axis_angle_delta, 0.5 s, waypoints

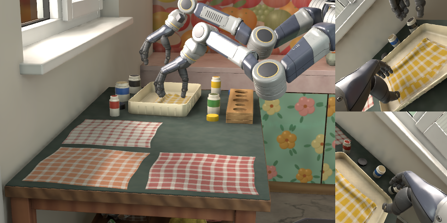R 698 -79 917, 1 0 -100, 99 11 1, 58, tips 15 10 124, 21 84 126, 4 83 125, -13 84 122, -28 85 109. L 613 110 843, 0 0 -100, -98 18 0, 55, tips 15 -11 125, 21 -82 125, 4 -80 125, -13 -81 122, -29 -82 111. Base. Camera 395 1940 1278, 12 -96 -26, -99 -13 0

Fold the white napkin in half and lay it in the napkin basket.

right position: 0.1 0.0 -0.1; gripper: 5.8; thumb: 0.0 0.0 0.0; index: 0.0 0.0 0.0; middle: 0.0 0.0 0.0; ring: 0.0 0.0 0.0; little: 0.0 0.0 0.0
left position: 7.5 0.2 6.6; rotation: 0.07 0.06 1.00 2.5; gripper: 5.8; thumb: 0.0 0.1 0.0; index: 0.0 -0.1 0.0; middle: 0.0 -0.3 0.0; ring: 0.0 -0.2 0.0; little: 0.2 -0.5 -0.2
base: 0.0 0.0 0.0
